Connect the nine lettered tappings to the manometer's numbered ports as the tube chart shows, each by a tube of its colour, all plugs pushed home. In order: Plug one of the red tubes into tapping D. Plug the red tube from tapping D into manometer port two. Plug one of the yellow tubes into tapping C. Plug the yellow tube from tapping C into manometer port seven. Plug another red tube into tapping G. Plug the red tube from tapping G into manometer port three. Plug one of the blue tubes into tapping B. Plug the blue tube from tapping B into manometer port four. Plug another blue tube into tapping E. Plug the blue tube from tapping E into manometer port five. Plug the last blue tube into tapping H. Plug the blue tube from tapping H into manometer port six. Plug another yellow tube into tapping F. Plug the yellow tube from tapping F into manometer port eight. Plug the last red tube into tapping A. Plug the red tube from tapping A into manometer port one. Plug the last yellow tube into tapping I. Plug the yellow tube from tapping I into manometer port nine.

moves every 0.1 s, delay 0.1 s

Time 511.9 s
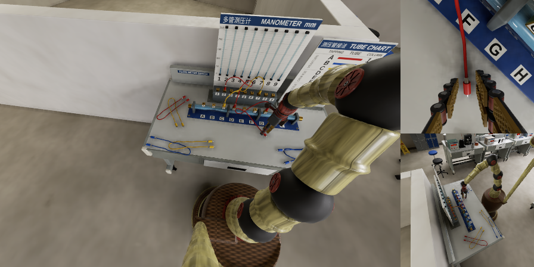C560 R599681353496600502580502560030e568537284

R499506499501500499500
R499502499
hold
R500500499
hold
R500500499500500501470
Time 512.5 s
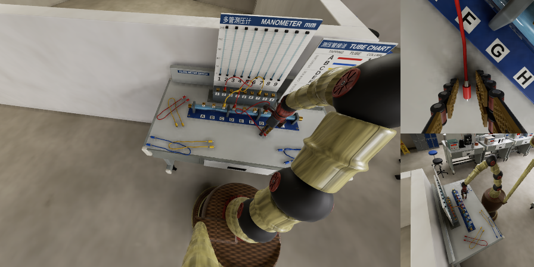C560 R599682353498600503580500560030e569537285

hold
hold
hold
hold
hold
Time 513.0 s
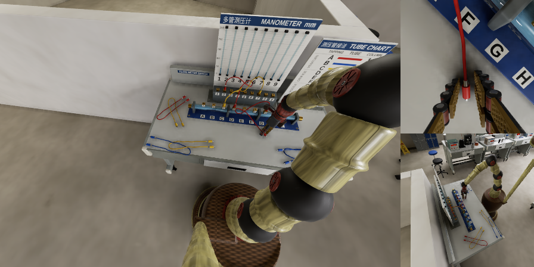C560 R599683353497600503580500560018e569538285

hold
hold
hold
hold
hold
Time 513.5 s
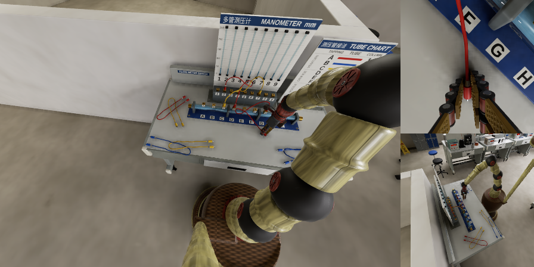C560 R599683353497600503580501560012e569538285

hold
R499491499
R498482501501500500500
R495469506504500502500
R491460511508501505500
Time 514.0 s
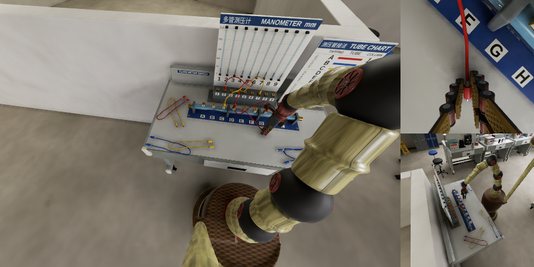C560 R598678353497600504580500560012e567535281

R486450520514501508500
R481445527518501511500
R477443533522502513500
R475444537524502515500
R474444538526502516500
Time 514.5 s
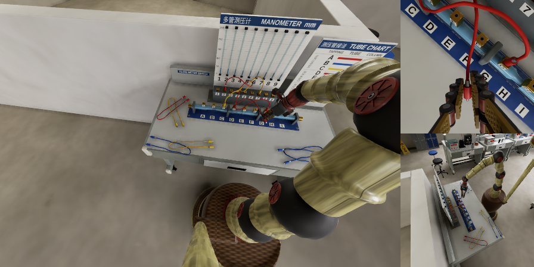C560 R590653367482593533582496557012e561529266

R475444539526502516500
R475449539526502515500
R473456540525501515500
R470471543523501515500
R469486547520502514500
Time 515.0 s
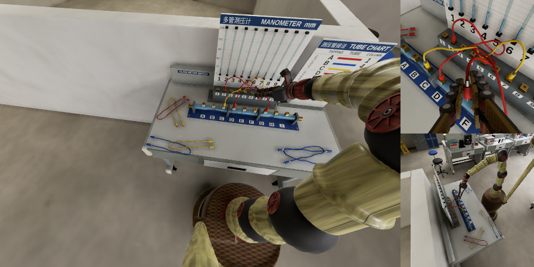C560 R576628388462563568585494553012e560529264

R467503550518502513500
R465514551517502512500
R466524548516502511500e511527558
R470528543514502510500e509531559
R478531532511501508500e507531554
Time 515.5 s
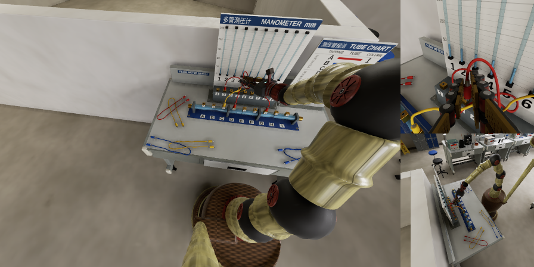C560 R559634413454533583587497549012e564540288

R484532522507501506500e506529545
R492525511504501503500
R496519503
R500510499501500500500
hold
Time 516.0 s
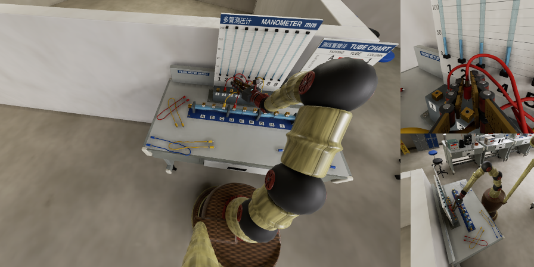C560 R553647421453522586588498548012e566549300

hold
hold
R499505499
R499511499
R499512499
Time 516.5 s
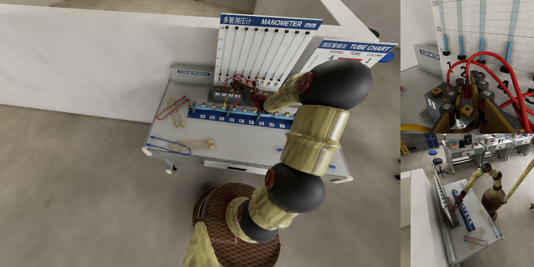C560 R553649421453522586588498548012e567550302

R500508499
R500505499
R500504499
R500504499
R500505499
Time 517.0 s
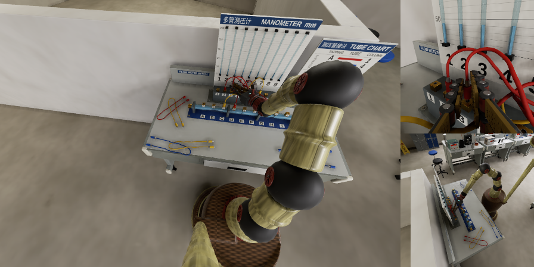C560 R553653421453522586588498548012e567552304

R500504499
hold
hold
R500505499
R500508498
R500510498
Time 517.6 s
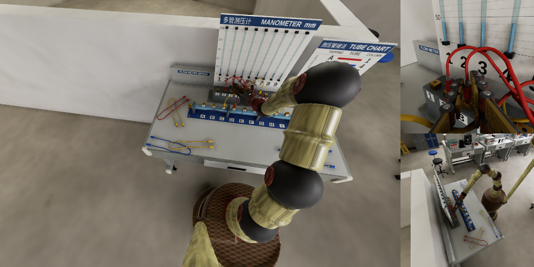C560 R553654422453521586588498548012e568553306

R500512498
R500513498
R501511498
R501512498
hold
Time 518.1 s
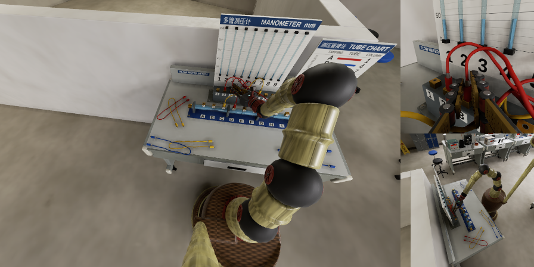C560 R553655422453519586587498548012e569555308

hold
R500505499497501499510
R500499499497501499511
R500498499
hold
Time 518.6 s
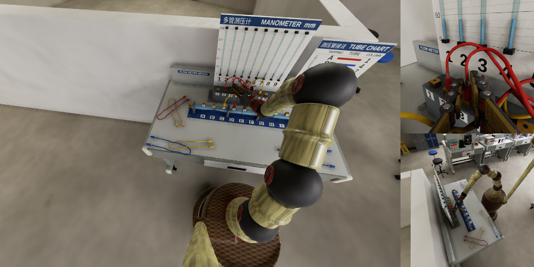C560 R553655422453521586588498548015e568554306

hold
hold
hold
hold
hold
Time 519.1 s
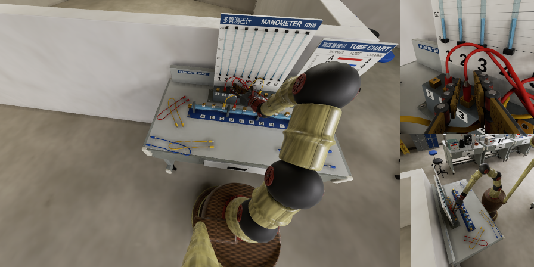C560 R553655421454522586588498548023e568553305

R503495494
R507490487
R511479479
R514469473499500500507
R518459467497499498500
R521456461494499497500
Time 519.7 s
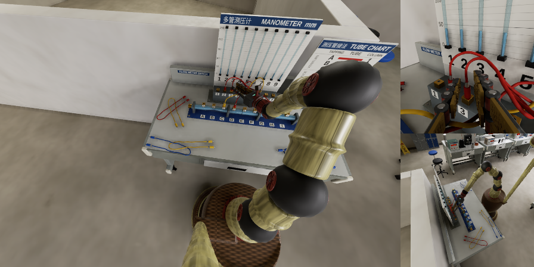C560 R558646412454523586588498548023e567544291

R525458455491500495500
R527463450487500493500
R530468447484499491500
R531471445482499490500
R532475443480499489500
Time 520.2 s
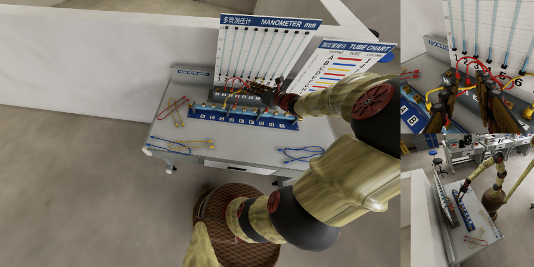C560 R571627388457544579587498549030e559528261

R529477444480499487500
R517484449482495483500
R501491457486489480500
R480499469492480476500
R461506478498472474500
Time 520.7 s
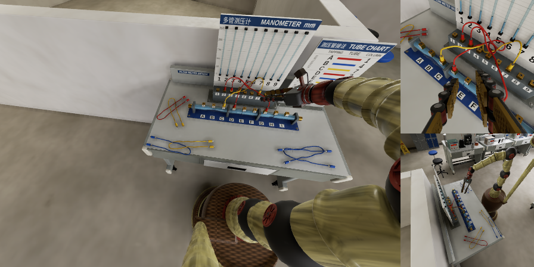C560 R579620362468575558581489558030e547525242

R444512486503465473500
R436515490505461473500
R433515492506459474500
R433515492506458476500
R433516492506457478500
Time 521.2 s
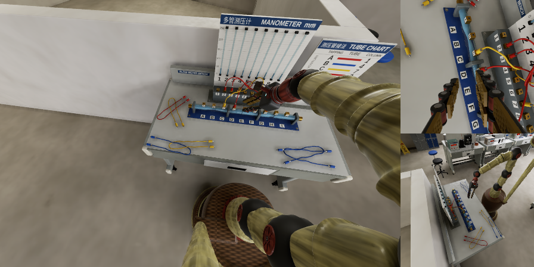C560 R549627357474586544516459590030e545525232

R433516492505456479500
R432516492505455480500
R432516492504455481500
R433516492504454482500
R433516493503454483500
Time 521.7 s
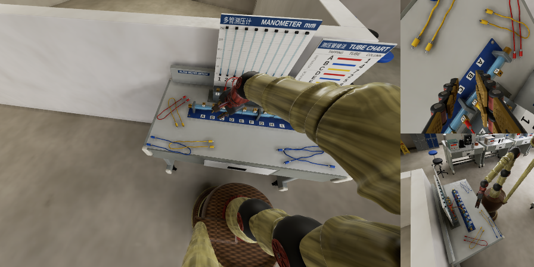C560 R515636353479592533435462565030e547525240

R432516492503453485500
R432516492502453486500
R433516492501452487500
R433516492501452489500
R432516492500452490500
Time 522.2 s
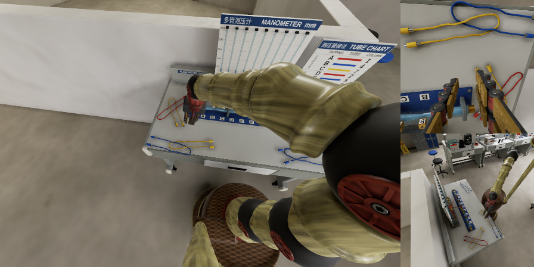C560 R480645350484597520401486490030e536527258

R432516492500452491500
R432516493500451492500
R434516493499452494500
R440514493499457496500
R449512494498463497500
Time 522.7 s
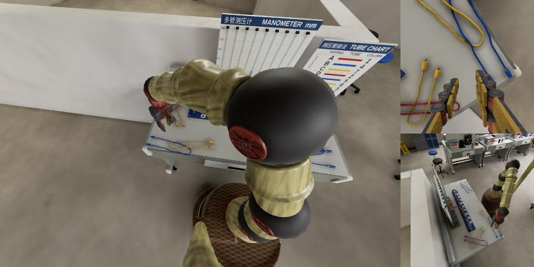C560 R446654347489599507442500419030e515536274

R464508495499472498500
R477505497499482500500
R489501498500491501500
hold
R500498499500500501500
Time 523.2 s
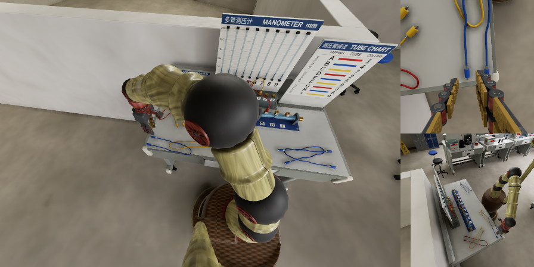C560 R432657345491600502475500403030e507540279

R501498499
R501500499500500500497
R499510500
R498523500
R496540501
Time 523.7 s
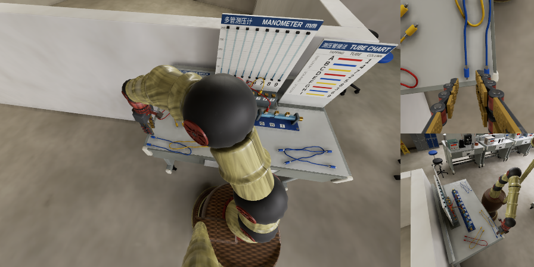C560 R431660346490600502475500403030e505542281

R495549502500499501497
R497543501
R500530500
R501515499
R501508499
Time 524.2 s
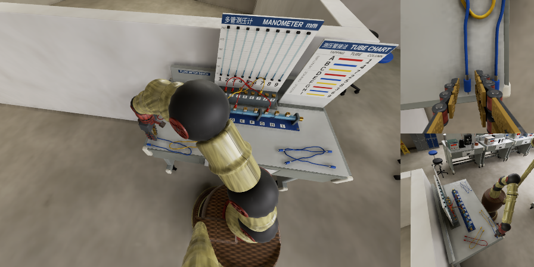C560 R430681346490599502476499403027e499549286

R500502499
hold
R501499499
hold
hold
R501500499
R501501499
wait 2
R501502499500500500473
hold
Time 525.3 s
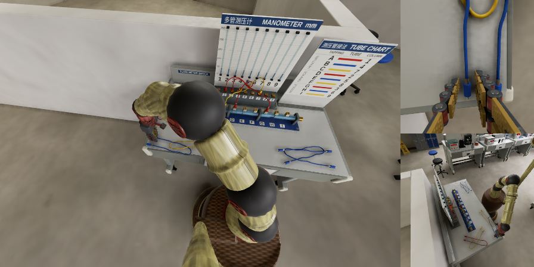C560 R429682346490599501476499403027e498550287

hold
hold
hold
hold
hold
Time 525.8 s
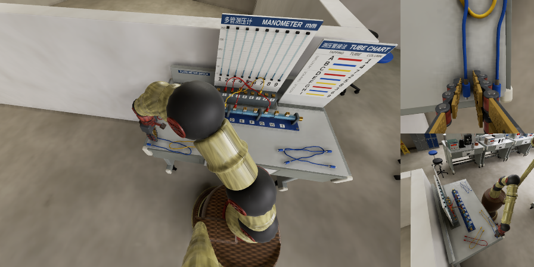C560 R429683346490599501476498403014e498550288

hold
hold
hold
hold
hold
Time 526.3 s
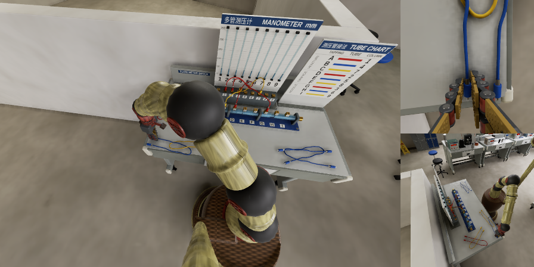C560 R429683346490599501476499403012e498550288

R501493500
R502483501501501500500
R506468502500504501500
R511455503500508501500
R517445507499513502500
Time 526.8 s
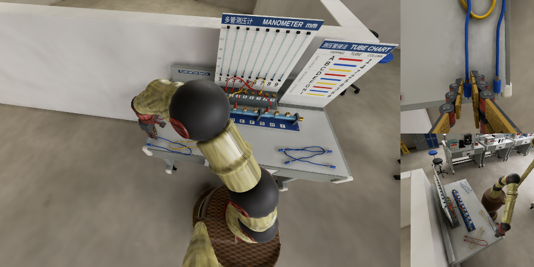C560 R431674347489599502472499404012e503545283

R522440511498517502500
R526439515497521503500
R528439516497523503500
R529438517497524503500
R530438516497525503500
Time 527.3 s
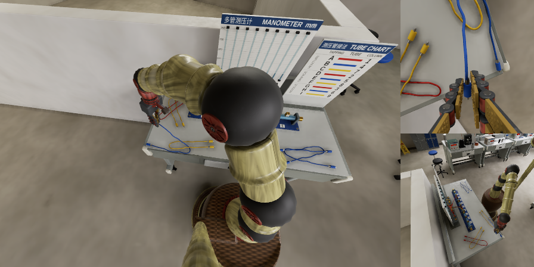C560 R443645354484599503442493419012e518535276

R530439516497525503500
R530439516497524503500
R529438517496524504500
R530438516496524504500
R531439515496525504500
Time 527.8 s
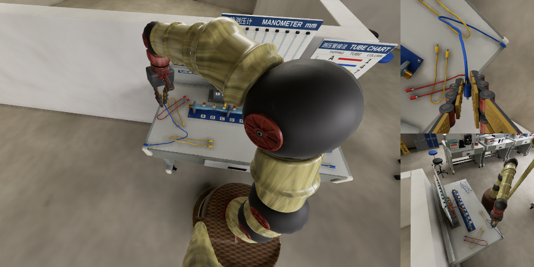C560 R457614363479598505414484452012e529530270

R532440513496526505500
R534440511495527506500
R536441508495528506500
R538443505495529507500
R539443503495531507500
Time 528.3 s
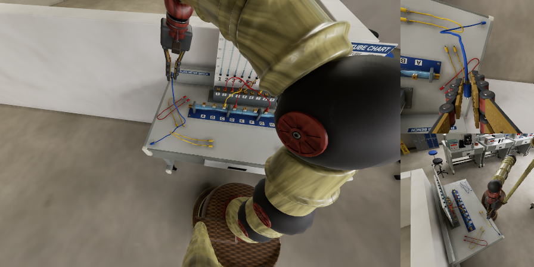C560 R474584369473596509404473499012e537527265

R541443502494531508500
R541443502494531509500
R541444502493530510500
R540445502493529510500
R536451502493526509500
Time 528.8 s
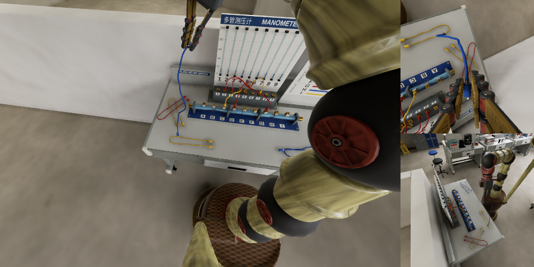C560 R495555370464592516424461552012e542526263

R530458501494523507500
R522469501495517505500
R514479500497511504500
R507490500
hold
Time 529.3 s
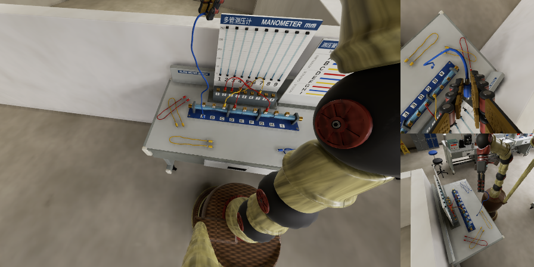C560 R506538371460589521449460576012e544527265

R501499499500500500500
hold
hold
hold
R508502494499502501500
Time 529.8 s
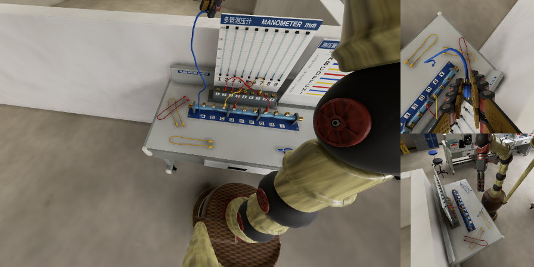C560 R506538371460589521449460576012e544527265

R515505489498505502500
R527510482497508503500
R537515475496511503500
R546521470494515504500
R552524466493517505500
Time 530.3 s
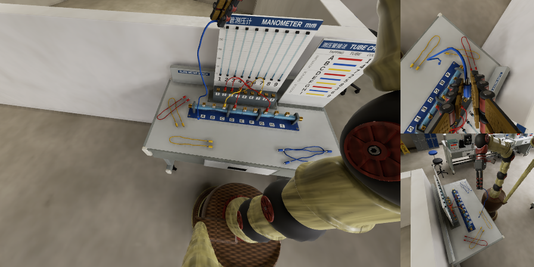C560 R518544363458588522461461584012e547524249

R554526465492518505500
R555526464491518505500
R555527465491517504500
R555527465491517504500
R555527465491517504500
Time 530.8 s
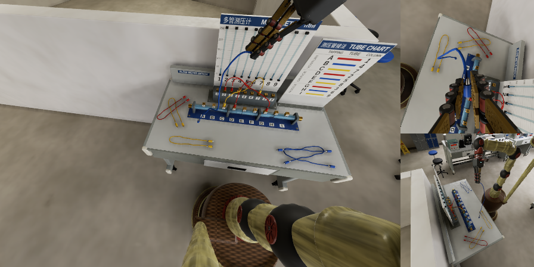C560 R545558346455586524494471595012e544524232

R555526465491517505500
R554527466491517505500
R550528470492517506500
R536529480495516507500
R520531494500516509500
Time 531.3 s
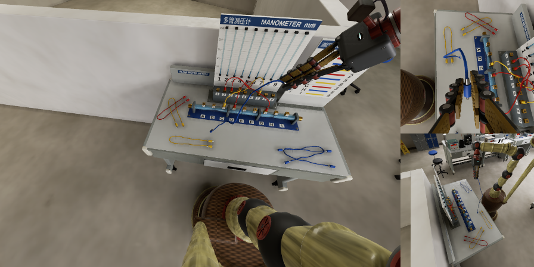C560 R572573330452584527527485595012e538525231

R499534512505515512500
R482537526510514515500
R470538537513513518500
R465538542516513519500
R463538543516513520500
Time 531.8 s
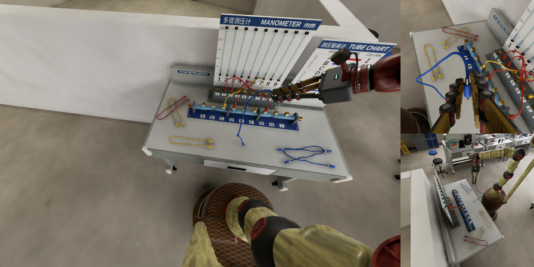C560 R566592341442564550554484583012e538526231

R463538543515512520500
R464538543513511518500e523500524
R465538543510511516500e525501533
R464539542507511513500e523504539
R464539542506511510500e519509545
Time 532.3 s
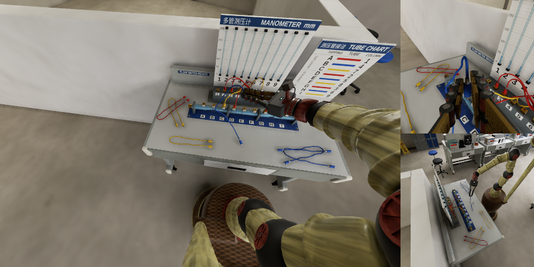C560 R547613364439532573573488567012e549527244

R463539542505510508500e514511553
R464540541504510508500
R466542539504509508500
R469543535504508508500
R475542527503506506500
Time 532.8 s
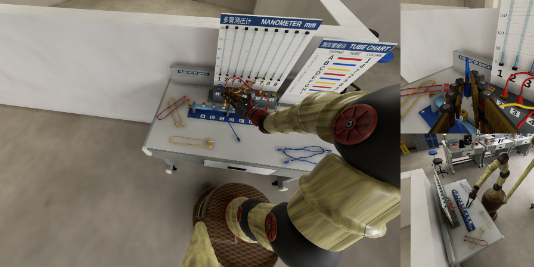C560 R530635385449518584585495552012e553536274

R482538519503504504500
R491529509502502502500
R496520503
R499509500
hold
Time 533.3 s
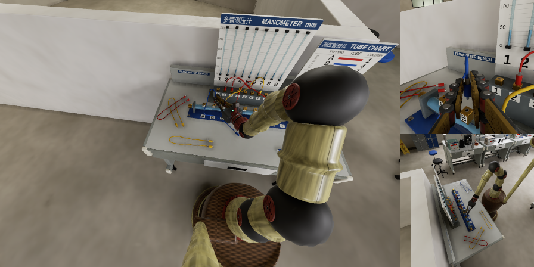C560 R524651391453513587588498548012e552546291

hold
R500498500
hold
hold
hold
hold
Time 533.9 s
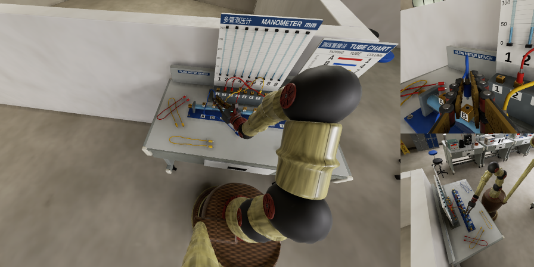C560 R523652392453513587588498548012e552546291

hold
R501504500
R500509499
R500511499
R500508499
R501505499
R501504499
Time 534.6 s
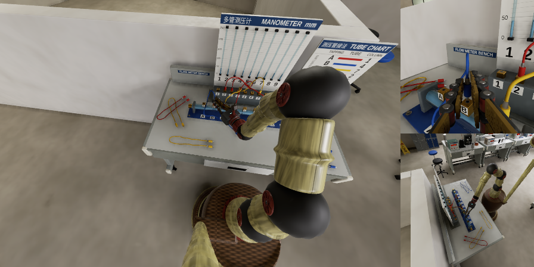C560 R523656392453513587588498548012e553549295

R501504499
R501504499
R501503499
hold
hold
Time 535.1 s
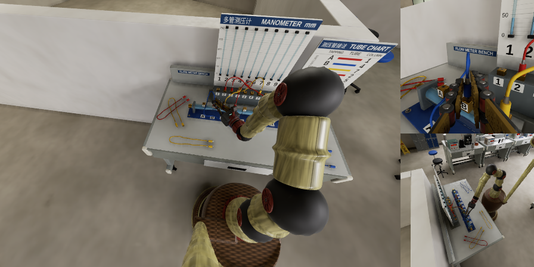C560 R523658392452512587588498548012e553550297

hold
R501504499
R501507498
R501509498
R501511498
R501511498
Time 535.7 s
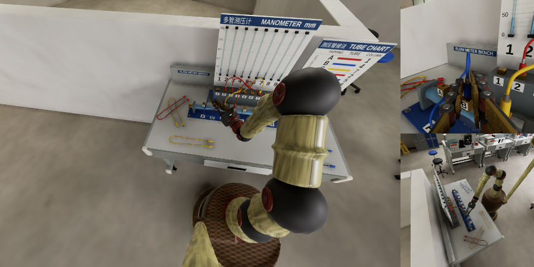C560 R523659393452512587588498548012e553552300

R501510498
hold
hold
R501504499497501499510
R501499499497501499511
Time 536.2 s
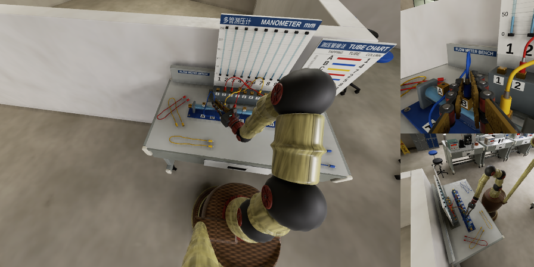C560 R523659393452510587588498548012e553553301

R501498500
R501498499498500499500
hold
hold
hold
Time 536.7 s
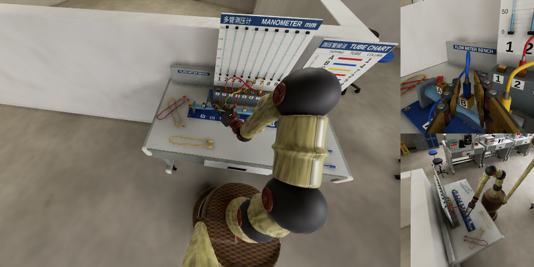C560 R523659392453513587588498548023e553551298

hold
hold
R503494494
R507489488
R511478481
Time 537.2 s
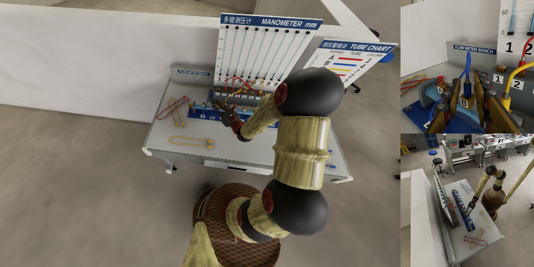C560 R524657390453513587588498548023e553549295

R514469476499500499507
R516461471496500498500
R518459467492500496500
R518465464488499494500
R518474464483498492500
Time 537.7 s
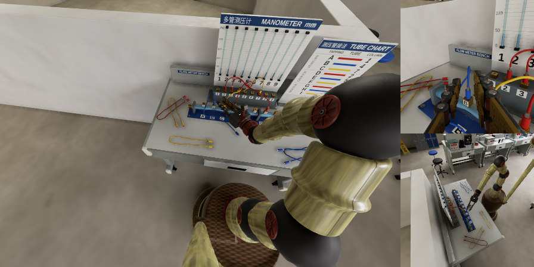C560 R532640375453524585588499548024e553533265

R516485466479497491500
R514491469477497491500
R511497473477496492500e489492461
R509499476476495492500e493496474
R507500479476495492500
